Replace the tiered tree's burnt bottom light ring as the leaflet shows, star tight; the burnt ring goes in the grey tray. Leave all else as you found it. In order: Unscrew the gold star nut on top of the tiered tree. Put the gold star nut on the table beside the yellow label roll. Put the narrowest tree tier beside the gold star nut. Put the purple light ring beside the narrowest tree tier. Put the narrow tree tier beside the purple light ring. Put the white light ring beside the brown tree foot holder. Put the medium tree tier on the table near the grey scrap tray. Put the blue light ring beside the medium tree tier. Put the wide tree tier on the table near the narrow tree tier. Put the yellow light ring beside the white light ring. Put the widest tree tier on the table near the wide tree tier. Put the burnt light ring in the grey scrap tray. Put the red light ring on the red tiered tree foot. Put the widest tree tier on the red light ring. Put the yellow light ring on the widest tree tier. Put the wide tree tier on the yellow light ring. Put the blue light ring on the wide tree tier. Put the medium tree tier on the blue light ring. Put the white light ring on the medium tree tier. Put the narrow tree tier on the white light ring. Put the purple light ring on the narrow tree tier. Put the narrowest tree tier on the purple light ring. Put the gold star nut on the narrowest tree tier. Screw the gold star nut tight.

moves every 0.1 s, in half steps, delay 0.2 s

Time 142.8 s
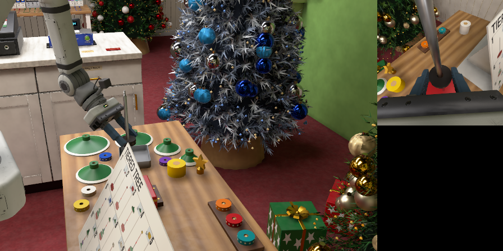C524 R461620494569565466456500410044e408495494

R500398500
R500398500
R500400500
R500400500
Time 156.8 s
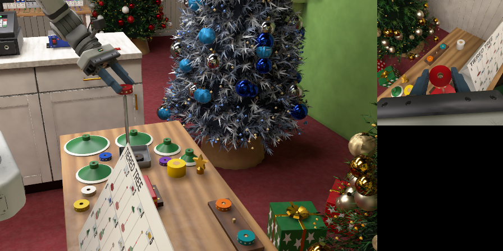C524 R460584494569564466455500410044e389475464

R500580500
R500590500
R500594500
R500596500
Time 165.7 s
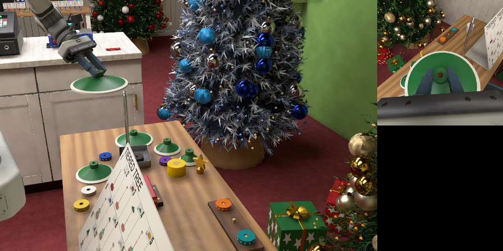C524 R437582534569565466456500410029e383483486

R549434422
R552454415
R556474411
R560490406
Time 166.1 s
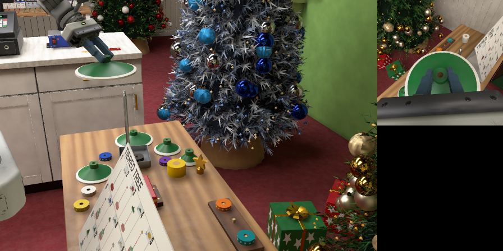C524 R445569520569564466456500410029e383476471

R557500408
R552510415
R537520438
R520530467
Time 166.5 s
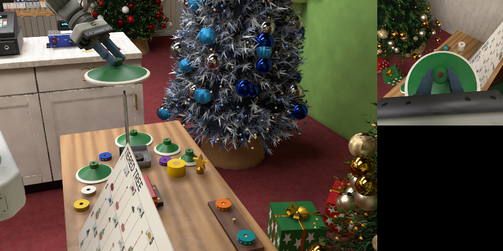C524 R458568498569564466456500410029e383472455

R508528490
R502516499
hold
R498498501502500499500
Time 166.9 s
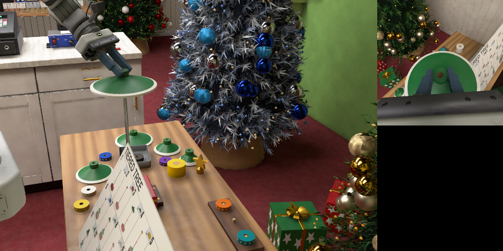C524 R461573494569564466456500410029e385472456

R498498501
hold
hold
R500508500
R501518502
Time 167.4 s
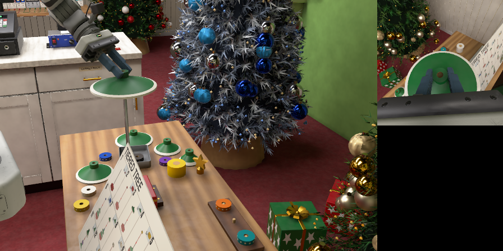C524 R461573493569564466456500410029e385472456

R501526502
R500532500
R499544498
R500558500
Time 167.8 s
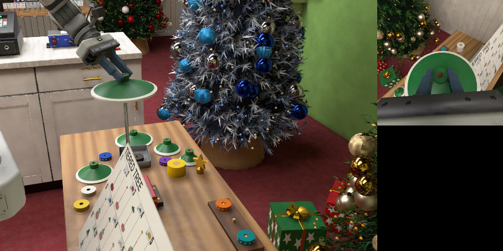C524 R461577494569564466456500410029e386473458

R500576500
R500588500
R500594500
R500596500
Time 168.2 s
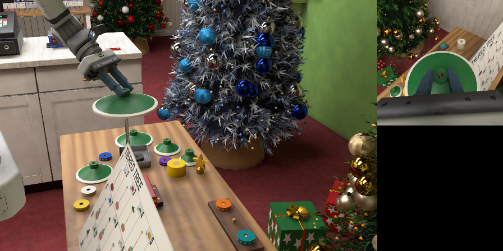C524 R461589494569564466456500410029e392476467

R500596500
R500594500
R501594502
R501594502
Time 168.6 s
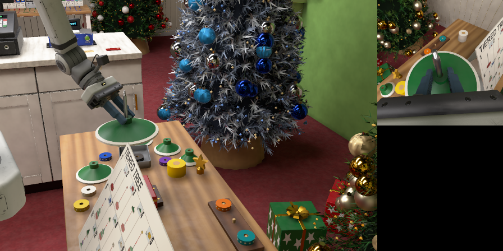C524 R461611494569564466456500410029e404489488

R501596502
R500594500
R500590500
R500582500
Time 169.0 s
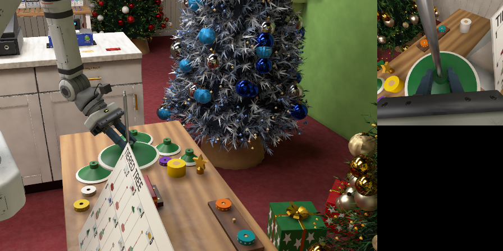C524 R461629494569564466456500410029e411500499

R500564500
R500544500
R500526500
R500518500
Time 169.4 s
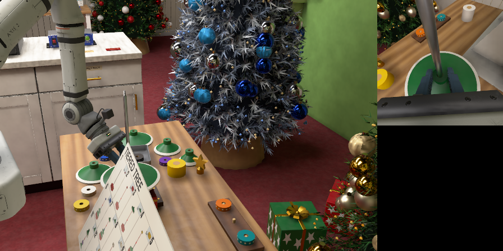C524 R461646494569564466456500410029e417516510

R500510500
hold
hold
R500502500501500502510
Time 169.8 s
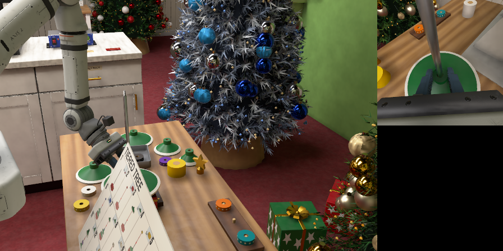C524 R461650494569564466456500410029e418520512

hold
R500502500
hold
R494496501500500500525
